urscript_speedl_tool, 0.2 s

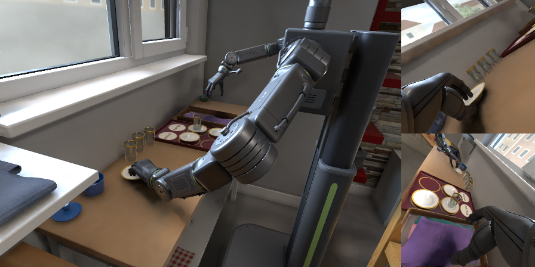R 97 363 1246, 0 100 0, -82 0 -58, 70, tips 13 -2 105, 20 80 106, 6 81 105, -8 34 55, -18 33 50. L -174 494 685, -41 78 46, 52 62 -58, 16, tips 13 -27 104, 17 -54 105, 3 -57 105, -10 -54 102, -23 -57 92. Base. Camera 514, 2 43 90, 100 -5 0

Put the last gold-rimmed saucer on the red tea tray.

speedl(in_tool([0.000, 0.000, 0.000, 0.00, 0.00, 0.00]), a=5) # right
rq_move(35) # right
set_thumb([0.000, 0.000, 0.000]) # right
set_index([0.000, 0.000, 0.000]) # right
set_middle([0.000, 0.000, 0.000]) # right
set_ring([0.000, 0.000, 0.000]) # right
set_little([0.000, 0.000, 0.000]) # right
speedl(in_tool([-0.001, 0.015, 0.001, 0.00, 0.00, 0.00]), a=5) # left
rq_move(255) # left
set_thumb([0.011, -0.073, -0.035]) # left
set_index([0.000, 0.043, -0.012]) # left
set_middle([-0.002, 0.023, -0.004]) # left
set_ring([0.000, 0.005, 0.000]) # left
set_little([0.000, 0.007, 0.000]) # left
set_base([0.000, 0.000, 0.00])
